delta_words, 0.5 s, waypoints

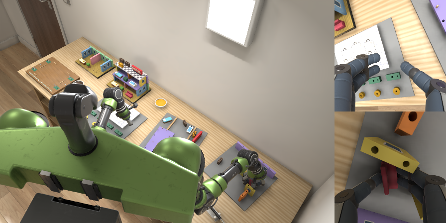R 457 1364 658, 0 100 0, -94 0 34, 21, tips 0 -19 145, 12 19 146, -12 19 146. L -211 1241 1002, 11 90 41, 43 33 -84, 34, tips 0 26 145, 12 -25 146, -12 -25 147. Base. Camera 2233, 1 76 65, 100 -1 0

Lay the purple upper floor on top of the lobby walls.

R up 4 close 18t500528486i500476489m500477490 L right 1 down 1 near 1 cw 1 tipleft 1 open 12t500509501i500491501m500491500 B500500500
